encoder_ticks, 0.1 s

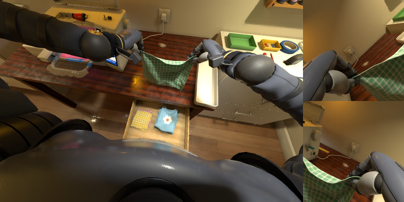R joints 54 56 -55 138 35 -60 72, 481 -89 478, 29 45 -85, 90 18 40, 0, tips 15 44 124, 22 52 126, 6 50 126, -13 47 122, -28 49 109. L joints 123 54 -126 141 29 -58 96, 481 131 480, 39 -12 -91, -87 27 -41, 0, tips 16 -44 124, 22 -53 126, 4 -44 124, -13 -47 122, -27 -49 109. Torso joints 658. Base. Camera 109 11 802, 41 8 -91, 19 -98 0
2666,2685,1427,3617,2443,1367,2865,0,15,44,124,22,52,126,6,50,126,-13,47,122,-28,49,109,3453,2662,614,3656,2377,1393,3140,0,16,-44,124,22,-53,126,4,-44,124,-13,-47,122,-27,-49,109,658,0,0,2048

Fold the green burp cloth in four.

2632,2685,1407,3606,2417,1379,2864,0,20,80,102,19,29,115,5,37,119,-13,47,122,-28,49,109,3375,2674,635,3647,2349,1385,3119,0,21,-80,103,19,-28,114,5,-36,119,-13,-47,122,-27,-49,109,660,0,0,2048
